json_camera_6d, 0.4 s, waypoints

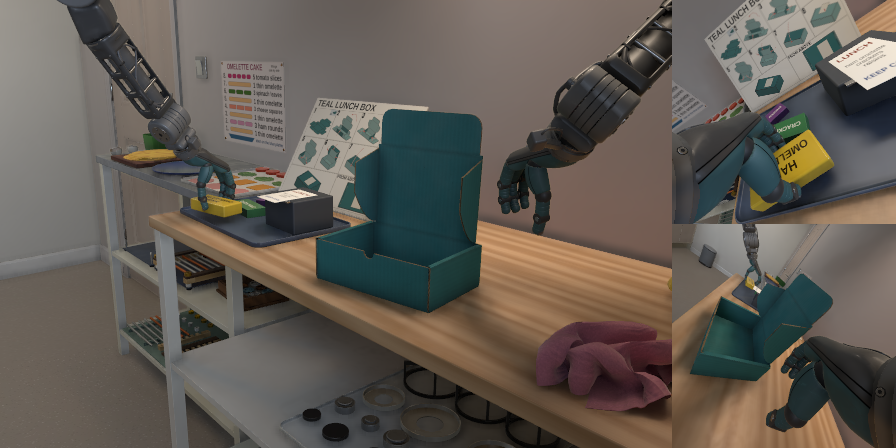R 282 -13 940, 3 90 44, -31 -41 86, 60, tips 15 9 125, 21 84 125, 4 84 125, -12 84 122. L -287 -53 1497, 1 96 27, -65 20 -73, 52, tips 16 -14 124, 20 -81 126, 4 -81 125, -12 -81 122. Base. Camera 1250, 0 -96 -27
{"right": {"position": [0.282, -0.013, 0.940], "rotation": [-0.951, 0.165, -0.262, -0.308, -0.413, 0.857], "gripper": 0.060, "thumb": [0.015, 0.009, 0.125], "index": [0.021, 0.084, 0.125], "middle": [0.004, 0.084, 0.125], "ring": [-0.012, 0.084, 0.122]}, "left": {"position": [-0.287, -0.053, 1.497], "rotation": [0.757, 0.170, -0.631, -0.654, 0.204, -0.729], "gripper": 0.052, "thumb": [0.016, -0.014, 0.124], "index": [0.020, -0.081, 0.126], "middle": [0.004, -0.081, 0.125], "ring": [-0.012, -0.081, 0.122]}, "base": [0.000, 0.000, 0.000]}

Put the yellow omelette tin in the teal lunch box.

{"right": {"position": [0.282, -0.013, 0.941], "rotation": [-0.951, 0.165, -0.262, -0.308, -0.414, 0.857], "gripper": 0.060, "thumb": [0.015, 0.009, 0.125], "index": [0.021, 0.084, 0.125], "middle": [0.004, 0.084, 0.125], "ring": [-0.012, 0.084, 0.122]}, "left": {"position": [-0.265, -0.125, 1.440], "rotation": [0.757, 0.168, -0.631, -0.653, 0.204, -0.729], "gripper": 0.037, "thumb": [0.017, -0.043, 0.118], "index": [0.020, -0.063, 0.123], "middle": [0.004, -0.071, 0.123], "ring": [-0.013, -0.078, 0.122]}, "base": [0.000, 0.000, 0.000]}
